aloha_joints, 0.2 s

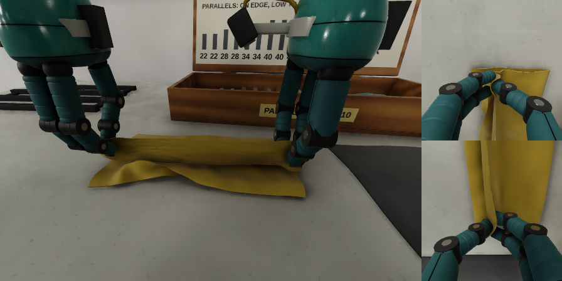R joints 122 50 -101 121 99 -64 92, 372 -59 45, -1 1 -100, 100 0 -1, 0, tips 0 -6 146, 12 5 147, -12 3 148. L joints 127 69 -114 133 -85 60 83, 360 172 46, 1 0 -100, 100 0 1, 0, tips 0 8 146, 12 -3 147, -12 -6 147. Torso joints 440. Base. Head 8 30. Camera 194 13 153, 86 12 -50, 14 -99 0
[2.218, 1.201, -1.993, 2.314, -1.483, 1.039, 1.447, 0.00, 0.000, 0.008, 0.146, 0.012, -0.003, 0.147, -0.012, -0.006, 0.147, 2.121, 0.866, -1.761, 2.111, 1.720, -1.124, 1.607, 0.00, 0.000, -0.006, 0.146, 0.012, 0.005, 0.147, -0.012, 0.003, 0.148, 0.440, 0.000, 0.000, 0.000, 0.141, 0.523]

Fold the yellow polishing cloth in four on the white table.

[2.226, 1.204, -1.985, 2.304, -1.464, 1.049, 1.431, 0.00, 0.000, -0.003, 0.141, 0.012, 0.006, 0.143, -0.012, 0.004, 0.143, 2.125, 0.868, -1.754, 2.101, 1.732, -1.133, 1.595, 0.00, 0.000, 0.005, 0.141, 0.012, -0.003, 0.144, -0.012, -0.007, 0.143, 0.440, 0.000, 0.000, 0.000, 0.141, 0.523]
